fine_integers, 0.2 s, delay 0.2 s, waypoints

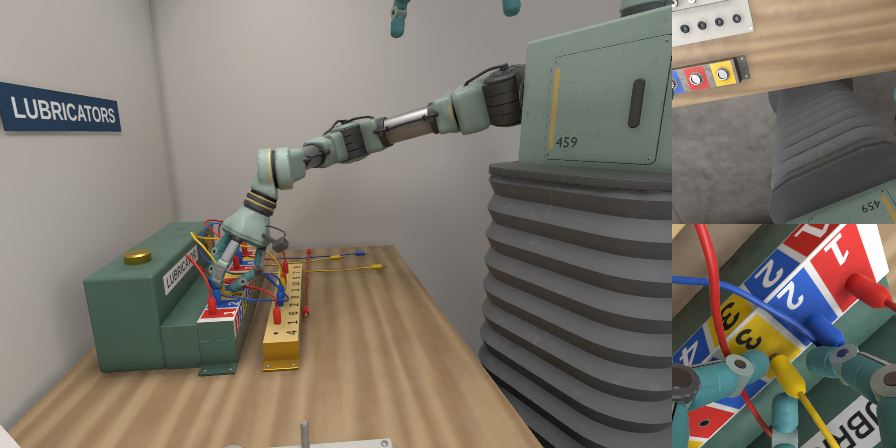R 613 -345 112, 49 1 -87, 87 -1 49, 28, tips 0 -20 147, 21 13 147, -19 11 147. L 382 -23 519, 0 0 -100, 0 -100 0, 142, tips 0 82 147, 71 -41 147, -71 -41 147. Base. Camera 688 376 384, -39 -89 -23, -91 40 -3
61313,-34504,11208,19485,19280,5202,2795,0,-1968,14652,2070,1305,14749,-1853,1143,14666,38228,-2292,51854,-31399,-6,47,14210,0,8202,14657,7109,-4105,14653,-7107,-4105,14654,0,0,0

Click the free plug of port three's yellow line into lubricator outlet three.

61767,-34491,12483,21980,21815,568,2718,0,-1956,14634,2010,1397,14750,-1782,1025,14647,38213,-2259,51864,-31415,-13,34,14210,0,8202,14656,7110,-4105,14652,-7109,-4106,14652,42,-15,0
